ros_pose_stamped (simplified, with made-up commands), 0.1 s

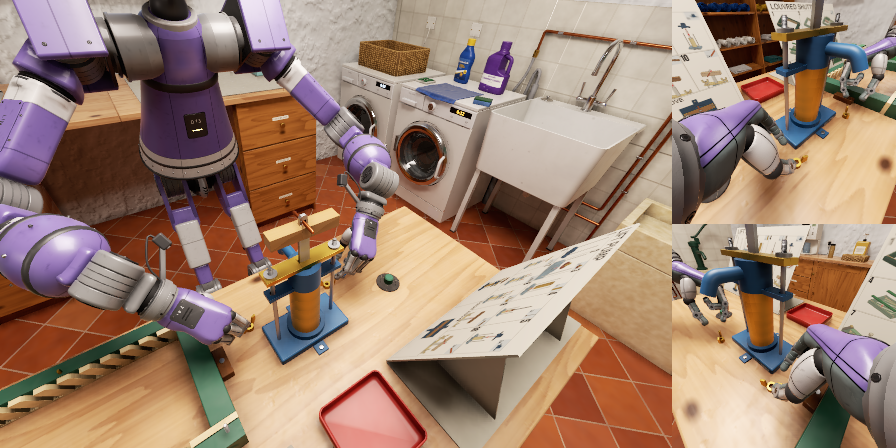R 514 -107 61, -21 45 -87, 90 43 0, 12, tips 16 26 124, 16 64 124, 6 43 74, -10 40 66. L 511 130 61, -21 -46 -86, -91 42 0, 14, tips 15 -27 124, 16 -68 125, 6 -44 73, -10 -40 65. Base. Camera 877 -166 572, -61 48 -63, 58 81 5
right_pose: {position: {x: 0.5136, y: -0.1072, z: 0.0611}, orientation: {x: -0.515, y: -0.817, z: -0.140, w: 0.218}}
right_gripper: {position: 0.0123}
right_thumb: {thumb_x: 0.0156, thumb_y: 0.0262, thumb_z: 0.1239}
right_index: {index_x: 0.0157, index_y: 0.0638, index_z: 0.1242}
right_middle: {middle_x: 0.0062, middle_y: 0.0433, middle_z: 0.0736}
right_ring: {ring_x: -0.0100, ring_y: 0.0403, ring_z: 0.0656}
left_pose: {position: {x: 0.5108, y: 0.1303, z: 0.0608}, orientation: {x: 0.522, y: -0.812, z: 0.141, w: 0.220}}
left_gripper: {position: 0.0139}
left_thumb: {thumb_x: 0.0154, thumb_y: -0.0270, thumb_z: 0.1238}
left_index: {index_x: 0.0156, index_y: -0.0682, index_z: 0.1251}
left_middle: {middle_x: 0.0059, middle_y: -0.0435, middle_z: 0.0731}
left_ring: {ring_x: -0.0100, ring_y: -0.0398, ring_z: 0.0653}
base: {forward: 0.0000, left: 0.0000, turn_left: 0.000}

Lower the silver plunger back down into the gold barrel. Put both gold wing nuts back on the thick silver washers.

right_pose: {position: {x: 0.5136, y: -0.1062, z: 0.0561}, orientation: {x: -0.517, y: -0.816, z: -0.141, w: 0.218}}
right_gripper: {position: 0.0109}
right_thumb: {thumb_x: 0.0149, thumb_y: 0.0276, thumb_z: 0.1236}
right_index: {index_x: 0.0153, index_y: 0.0656, index_z: 0.1248}
right_middle: {middle_x: 0.0061, middle_y: 0.0434, middle_z: 0.0737}
right_ring: {ring_x: -0.0100, ring_y: 0.0403, ring_z: 0.0657}
left_pose: {position: {x: 0.5104, y: 0.1293, z: 0.0558}, orientation: {x: 0.527, y: -0.809, z: 0.142, w: 0.219}}
left_gripper: {position: 0.0125}
left_thumb: {thumb_x: 0.0156, thumb_y: -0.0281, thumb_z: 0.1236}
left_index: {index_x: 0.0156, index_y: -0.0653, index_z: 0.1248}
left_middle: {middle_x: 0.0059, middle_y: -0.0434, middle_z: 0.0744}
left_ring: {ring_x: -0.0100, ring_y: -0.0401, ring_z: 0.0660}
